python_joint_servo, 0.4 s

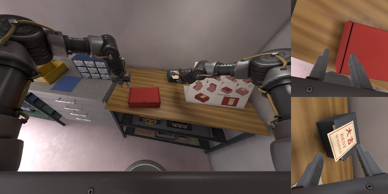R joints 96 30 -125 83 -25 -33 -134, 764 -269 126, 79 0 -61, 61 1 79, 60. L joints 107 17 -116 89 -63 6 -16, 612 142 162, 21 -5 -98, 1 -100 5, 36. Torso joints 731. Base. Head 0 50. Camera 127 0 622, 64 0 -77, 0 -100 0
right.servo_j([1.673, 0.525, -2.184, 1.449, -0.435, -0.569, -2.341])
right.gripper.move(0.060)
left.servo_j([1.861, 0.298, -2.016, 1.562, -1.102, 0.097, -0.281])
left.gripper.move(0.036)
torso.move(0.731)
base.move(0.000, 0.000, 0.000)
head.move(-0.001, 0.872)

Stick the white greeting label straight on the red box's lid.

right.servo_j([1.607, 0.454, -2.184, 1.266, -0.385, -0.477, -2.376])
right.gripper.move(0.056)
left.servo_j([1.860, 0.299, -2.017, 1.560, -1.100, 0.098, -0.283])
